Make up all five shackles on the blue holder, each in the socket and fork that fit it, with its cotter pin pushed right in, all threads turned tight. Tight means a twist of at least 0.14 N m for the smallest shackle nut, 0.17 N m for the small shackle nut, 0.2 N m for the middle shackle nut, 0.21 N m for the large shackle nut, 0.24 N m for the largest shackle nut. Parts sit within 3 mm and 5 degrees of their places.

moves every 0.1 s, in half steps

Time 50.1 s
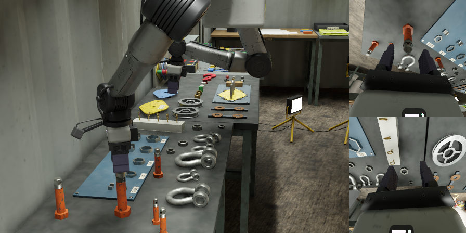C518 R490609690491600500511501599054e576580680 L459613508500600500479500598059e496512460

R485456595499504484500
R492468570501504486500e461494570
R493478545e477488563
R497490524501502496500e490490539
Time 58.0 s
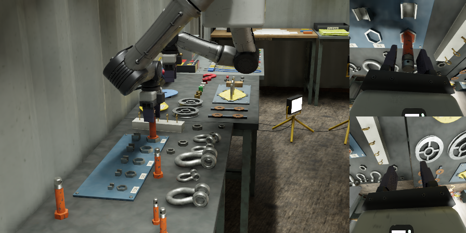C518 R489603704501600500513500599054e567579696 L472623638501600500534500594048e459563558

L488420477e467470473
L479428451e463466450
L463456413500498500500e471470412
L454488384e483474382
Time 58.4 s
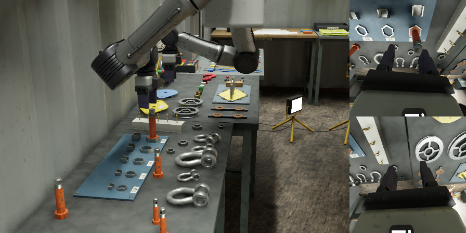C518 R489603704500600500513500599054e567579696 L469609631500600500534499594057e452556548

L447504369498496500500e495472366
L447504369e503466368
L447504369500496500500e512460372
L447506369e519456375
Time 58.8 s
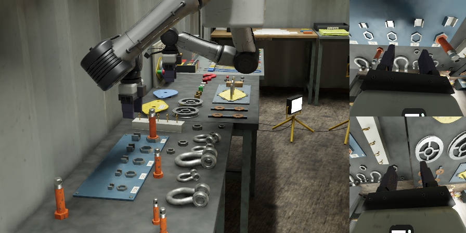C518 R489603704500600500513500599054e567579696 L456609600500600500531500595057e453549520

L447506369500496500500e526452383
L447506371
L447504371500496500500
L447504371
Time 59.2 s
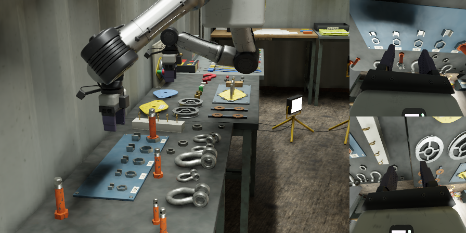C518 R489603704500600500513500599054e567579696 L446610576500600501529499596057e459539496

L447506369498496500500
L447506369e541450431
L447506371500496500500e539450439
L447504371e537456448
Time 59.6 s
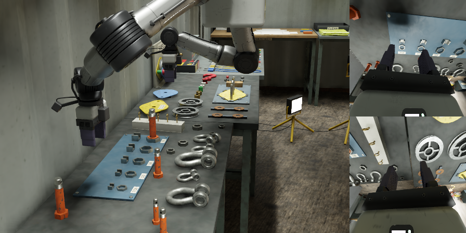C518 R489603704500600500513500599054e567579696 L434611545501600500526500597057e468529481

L447504371500496500500e535464458
L447504371e529470467
L447506371500498502500
L451508380500498502500
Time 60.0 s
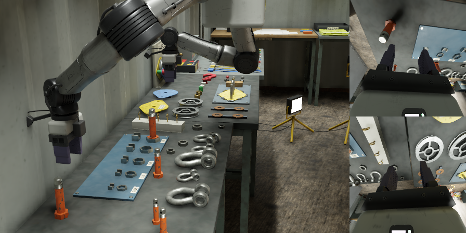C518 R489603704500600500513500599054e567579696 L422612518501600501524499597057e475522473

L468516418
L485526464498498500500
L495522493
hold
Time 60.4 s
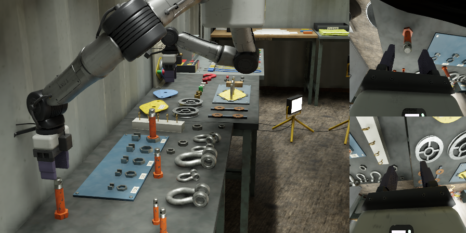C518 R489603704500600500513500599054e567579696 L418616506501600500523500597057e475523473

hold
hold
hold
L502522498
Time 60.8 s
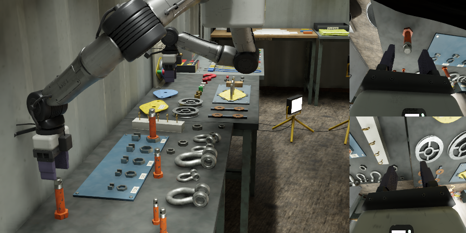C518 R489603704500600500513500599054e567579696 L418617506500600500523500597057e475523473

L504544499
L506558499
L502556498
L500544500
